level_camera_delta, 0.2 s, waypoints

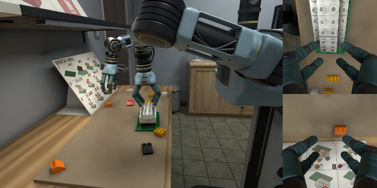R -176 257 867, -17 98 3, -20 0 -98, 46, tips 18 -31 131, 19 31 131, -19 31 131, -19 -31 131. L 16 271 691, 6 100 2, -99 6 8, 43, tips 18 29 130, 19 -30 131, -19 -21 129, -19 21 129. Base. Camera 1157, -1 32 95, 100 4 0

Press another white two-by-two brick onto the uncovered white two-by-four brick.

R500501500500500500499t500500500i500500500m500500500r500500500 L500487500500500500497t500499501i500502500m500494501r500506501 B500500500
